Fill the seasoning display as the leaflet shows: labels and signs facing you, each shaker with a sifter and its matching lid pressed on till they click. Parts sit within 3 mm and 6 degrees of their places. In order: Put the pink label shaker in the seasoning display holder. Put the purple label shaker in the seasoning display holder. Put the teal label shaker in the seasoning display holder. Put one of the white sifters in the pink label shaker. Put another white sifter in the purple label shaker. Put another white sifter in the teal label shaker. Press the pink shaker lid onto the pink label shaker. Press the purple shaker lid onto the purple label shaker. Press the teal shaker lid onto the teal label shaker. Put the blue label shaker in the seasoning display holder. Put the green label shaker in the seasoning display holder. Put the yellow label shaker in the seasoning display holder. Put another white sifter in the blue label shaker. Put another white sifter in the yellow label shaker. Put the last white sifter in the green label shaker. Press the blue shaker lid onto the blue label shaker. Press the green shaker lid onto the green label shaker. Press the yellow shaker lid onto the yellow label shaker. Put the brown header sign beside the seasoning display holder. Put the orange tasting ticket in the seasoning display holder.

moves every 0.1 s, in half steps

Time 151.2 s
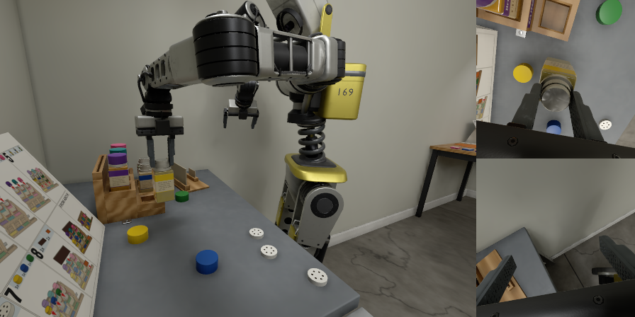C515 R504531485492576564599500513110e508426484 L451549390501600499588499548037e495489333

L427510579500504502500
L430512574500504502500
L442518562500504502500
L458526543
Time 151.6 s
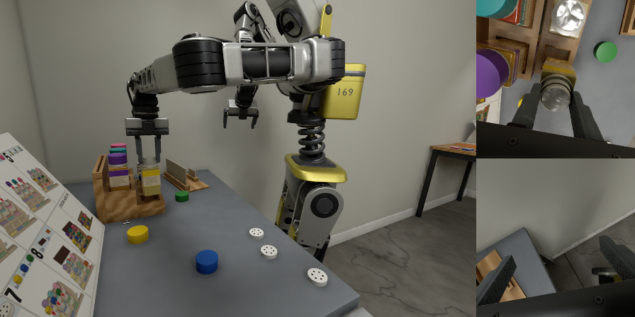C515 R504531485492576564599500513110e508426484 L436552406500600499589500545037e483491350

L479520521
L492508506
hold
hold
L502504498500504500500
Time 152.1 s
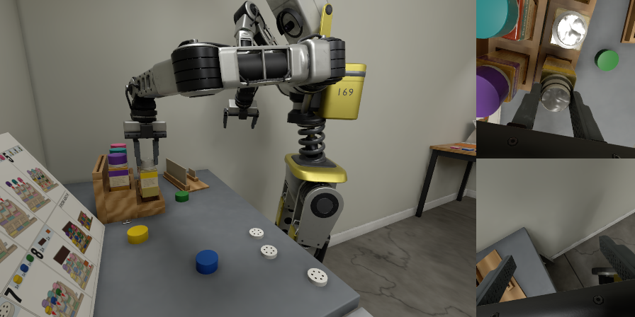C515 R504531485492576564599500513110e508426484 L434554408500600500589500545037e482493354

L502510498500506498500
L502518498e500504502
L500524500500502500500e500504502
L500532500e500512504
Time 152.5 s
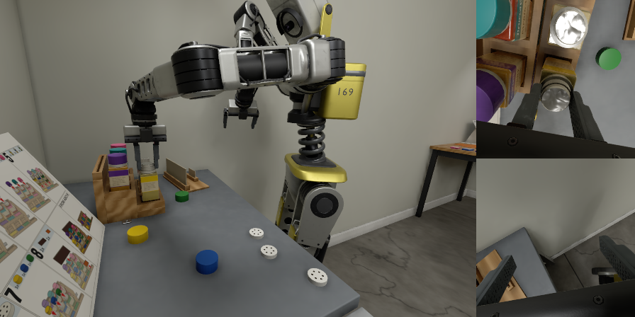C515 R504531485492576564599500513110e508426484 L434557408501600499590500543037e482494354

L500536500e502518504
L500524500e502510502
hold
L500504498
